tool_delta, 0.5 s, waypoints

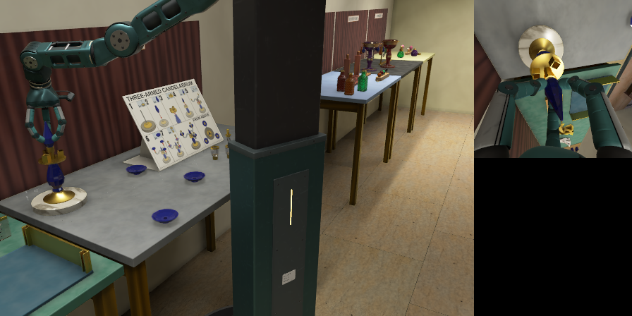R -577 364 1189, 7 97 -23, 38 -24 -89, 23, tips 0 -20 150, 16 9 151, -17 10 151. Base. Camera 587, -1 35 94, 100 2 0

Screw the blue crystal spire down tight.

R503500506500495513499t500529483i462478468m538478468 B500500500
